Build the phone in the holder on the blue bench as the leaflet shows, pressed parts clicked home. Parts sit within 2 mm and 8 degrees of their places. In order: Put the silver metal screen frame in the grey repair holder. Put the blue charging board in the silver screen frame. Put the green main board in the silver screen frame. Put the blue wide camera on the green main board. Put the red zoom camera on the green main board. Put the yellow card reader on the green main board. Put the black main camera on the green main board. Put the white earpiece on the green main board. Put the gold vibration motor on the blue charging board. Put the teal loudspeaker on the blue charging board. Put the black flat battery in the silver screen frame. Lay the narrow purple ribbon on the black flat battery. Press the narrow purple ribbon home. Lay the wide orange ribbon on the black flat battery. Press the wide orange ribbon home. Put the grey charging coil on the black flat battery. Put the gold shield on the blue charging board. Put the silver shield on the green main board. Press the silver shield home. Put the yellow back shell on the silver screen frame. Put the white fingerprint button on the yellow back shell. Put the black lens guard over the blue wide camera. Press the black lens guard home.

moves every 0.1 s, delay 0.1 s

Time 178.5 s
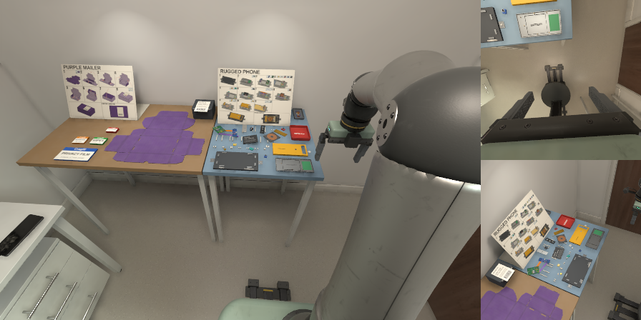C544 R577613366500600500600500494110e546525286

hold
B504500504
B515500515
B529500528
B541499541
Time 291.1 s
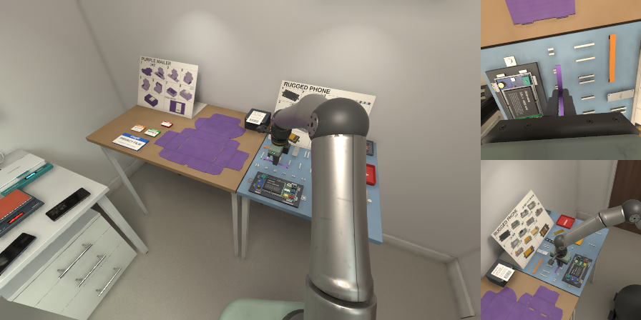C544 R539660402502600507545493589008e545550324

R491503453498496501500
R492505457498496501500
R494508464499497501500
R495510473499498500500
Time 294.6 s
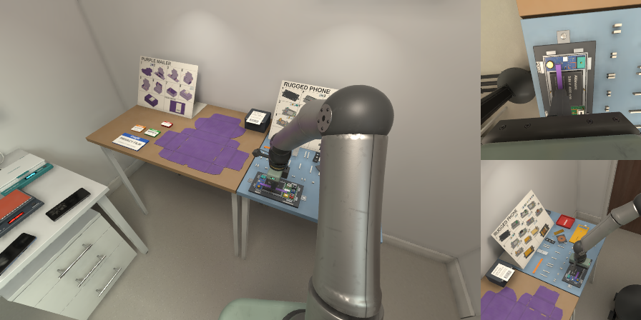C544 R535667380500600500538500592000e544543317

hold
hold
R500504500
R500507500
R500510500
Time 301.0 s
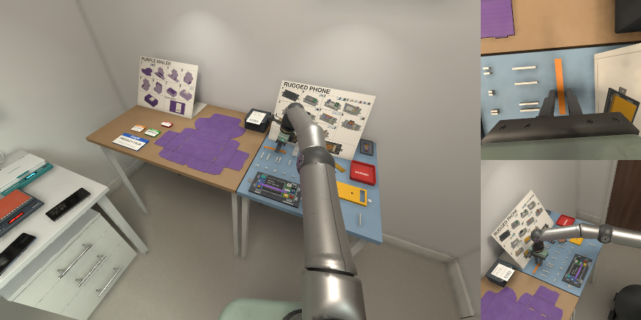C544 R547671443482598507538500593022e553601349

hold
R500500500500500501497
hold
R501500500500500500497
R500500500
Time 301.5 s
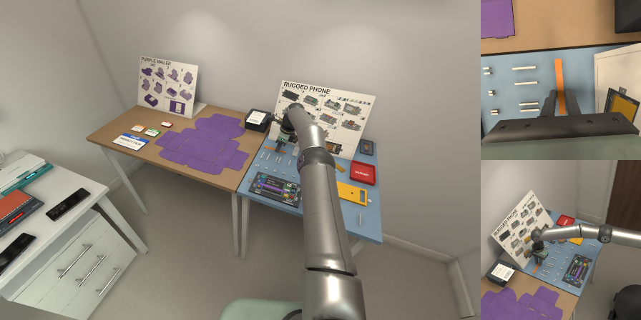C544 R547671443481598507538500593016e553601349

R500500500500500500497
hold
R500500500500500500497
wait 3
R500499500
R500496500
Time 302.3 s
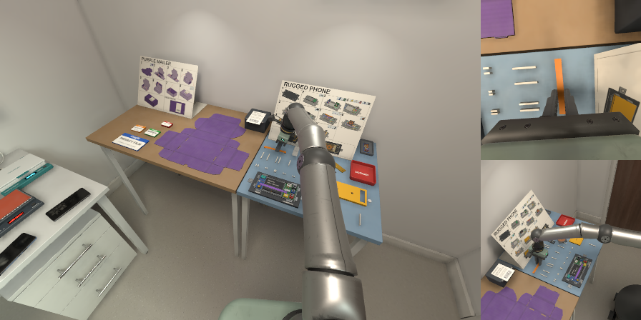C544 R547671443481598507538500593012e553601349

R500492500
R500488500
R500487500
R500487500
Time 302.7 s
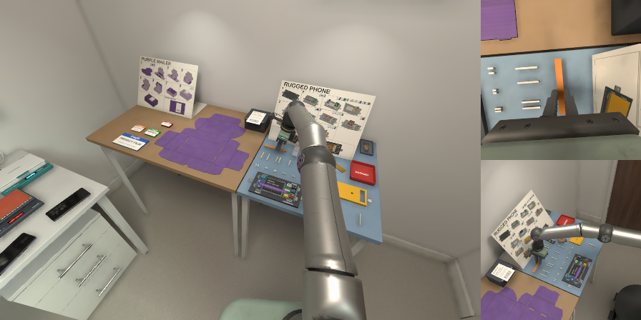C544 R547667443481598507538500593012e553599348

R500491500
R499496500
hold
R500500500
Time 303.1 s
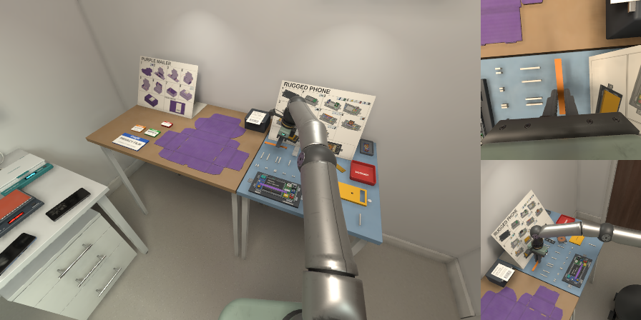C544 R547664443481598507538500593012e553598348

hold
R500498497500505500500
R498494492500514500500
R497491488500522500500
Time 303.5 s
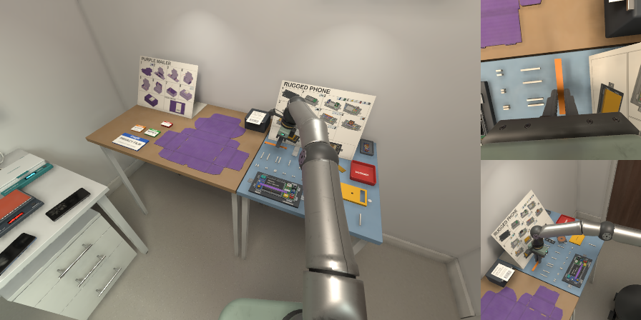C544 R547662441482598509547500588012e554590346

R496493484500528500500
R496496481500532500500
R496496479500535500500
R495497478500538500500
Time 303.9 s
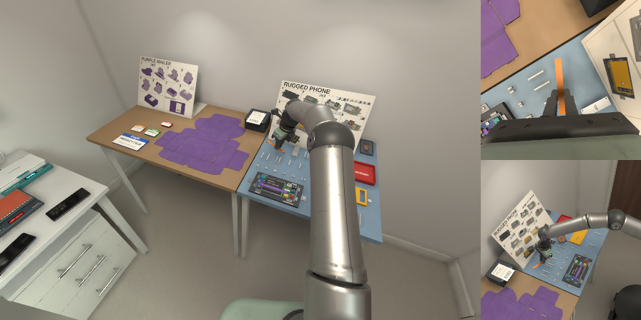C544 R545660434487598516579500562012e553575341

R495498476500541500500
R495498474500543500500
R495498473499544500500
R495499472499545501500
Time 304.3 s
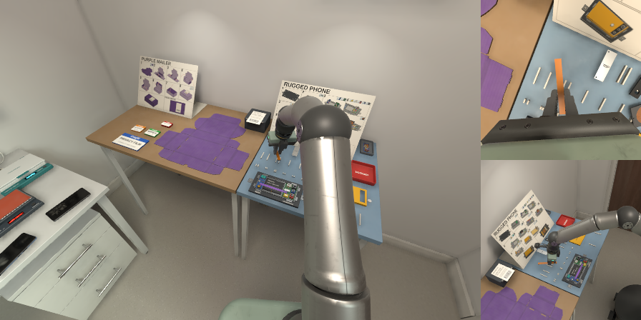C544 R543659422501598521600500493012e538557331

R495500472500546500500
R494500472500546500500e459492487
R493501471499546500500
R494502471499545500500
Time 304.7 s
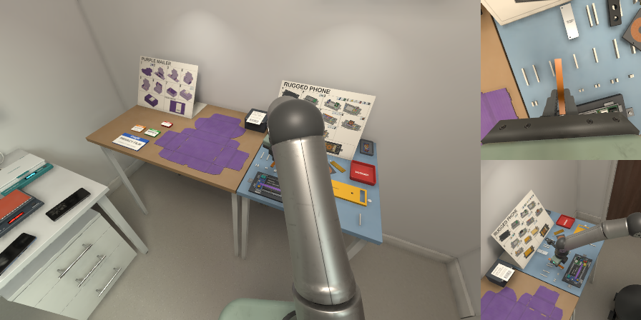C544 R541659409514598515571501429012e522553324

R495502472499544500500
R494502473499541500500
R494503474500539500500
R494503476500537500500
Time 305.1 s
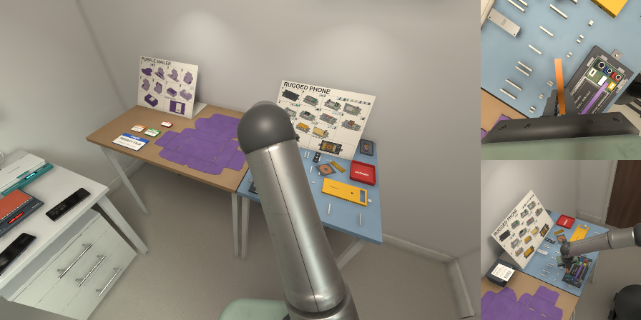C544 R538660398519598505521501402012e513553321

R494503478499534500500
R495505481499529500500
R495507484500525500500
R497507489500517500500
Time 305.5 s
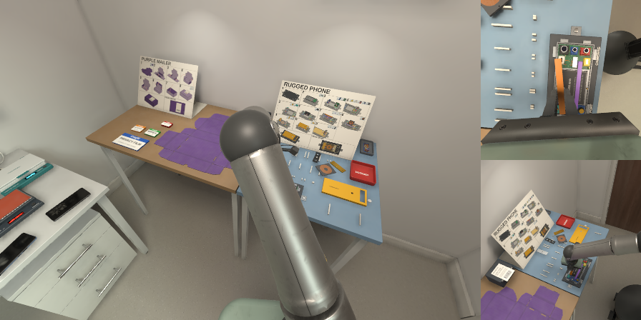C544 R536662388519598495472501404012e505554319

R499504495499507500500
hold
hold
hold
R499501501500500499500
